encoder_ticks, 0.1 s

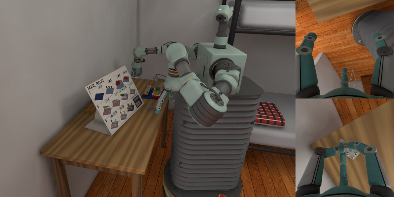R joints 65 69 -70 67 90 -90 -81, 488 -673 59, 11 -33 -94, -29 89 -35, 18, tips 0 -11 142, 20 5 145, -19 5 146. L joints 86 63 -55 140 -123 144 -67, 300 285 258, 0 0 -100, 0 -100 0, 142, tips 0 82 147, 71 -41 147, -71 -41 147. Torso joints 254. Base. Camera 447 1121 714, -4 -89 -44, -100 3 2
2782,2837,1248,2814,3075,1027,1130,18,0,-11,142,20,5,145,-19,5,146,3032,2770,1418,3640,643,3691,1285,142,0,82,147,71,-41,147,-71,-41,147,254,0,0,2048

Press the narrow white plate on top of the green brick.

2818,2902,1236,3029,3152,870,1387,3,0,-11,141,5,3,139,-5,2,139,3032,2770,1418,3640,643,3691,1285,142,0,82,147,71,-41,147,-71,-41,147,254,0,0,2048
